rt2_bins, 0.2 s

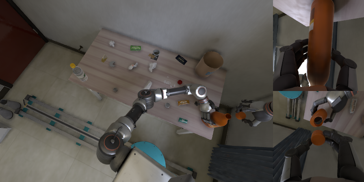R 577 -213 301, 0 0 -100, 83 56 0, 31, tips 0 -25 145, 23 21 146, 0 24 146, -23 77 145. L 555 -167 111, -27 -83 -48, 95 -30 0, 53, tips 0 38 144, 23 -32 146, 0 -33 146, -23 -32 146. Base. Camera 167 184 1005, 28 20 -94, 56 -83 -1

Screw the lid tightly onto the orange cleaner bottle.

0 124 134 125 128 128 128 223 128 128 128 128 128 128 128 128 128 128 128 128 128 128 128 128 128 128 178 128 128 128 128 128 128 128 128 128 128 128 128 128 128 128
